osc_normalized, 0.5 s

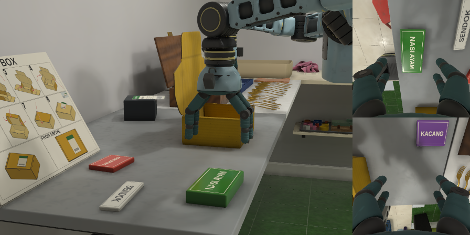R 441 -323 933, 1 -7 -100, 4 -100 7, 98, tips 19 -57 131, 19 57 131, -19 57 131, -19 -57 131. L 317 426 924, 0 0 -100, 100 -4 0, 97, tips 18 57 131, 19 -56 131, -19 -57 131, -19 57 131. Base. Camera 128 1350 1139, 28 -94 -19, -96 -29 -1

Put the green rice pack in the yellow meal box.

[0.002, 0.001, -0.001, 0.000, 0.000, 0.000, -0.75, 0.000, 0.000, 0.000, 0.000, 0.000, 0.000, 0.000, 0.000, 0.000, 0.000, 0.000, 0.000, 0.011, -0.007, -0.478, 0.002, -0.010, -0.014, -0.74, 0.000, 0.000, 0.000, 0.000, 0.000, 0.000, 0.000, 0.000, 0.000, 0.000, 0.000, 0.000, 0.000, 0.000, 0.000]
